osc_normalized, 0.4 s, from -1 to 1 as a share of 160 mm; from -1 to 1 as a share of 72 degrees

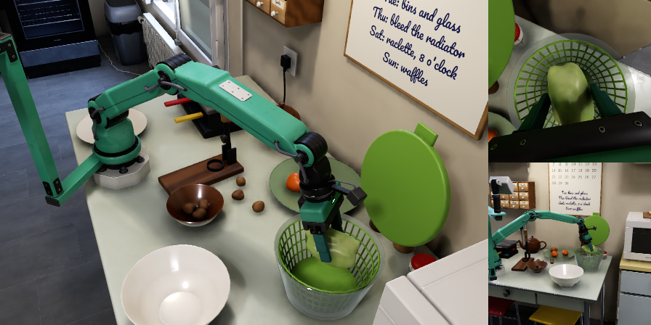R 667 -207 148, 33 -10 -94, -14 -99 6, 70. Camera 706 -834 821, -28 74 -61, 94 35 0

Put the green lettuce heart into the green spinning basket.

[0.016, -0.007, -0.384, -0.005, 0.005, 0.000, -0.23]
